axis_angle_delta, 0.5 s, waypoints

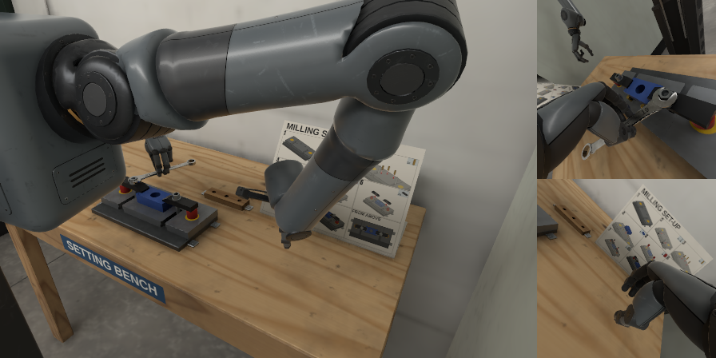R 360 -340 140, 0 -1 -100, 100 0 0, 39, tips 17 19 123, 26 75 125, 6 74 125, -13 40 67. L 559 170 104, 0 -4 -100, 53 85 -3, 14, tips 17 -30 123, 25 -61 125, 6 -61 124, -14 -43 56. Base. Camera -251 -511 637, 82 31 -49, 36 -93 2

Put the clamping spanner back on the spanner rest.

right position: 0.0 -0.1 0.0; gripper: 3.9; thumb: 0.0 0.0 0.0; index: 0.0 0.1 0.0; middle: 0.0 0.0 0.0; ring: 0.0 0.0 -0.1
left position: -0.8 -1.2 0.1; rotation: 0.02 0.00 -1.00 7.4; gripper: 0.0; thumb: 0.2 -1.5 -0.5; index: -0.1 0.8 -0.3; middle: 0.0 0.6 -0.2; ring: 0.0 0.0 0.0
base: 0.0 0.0 0.0
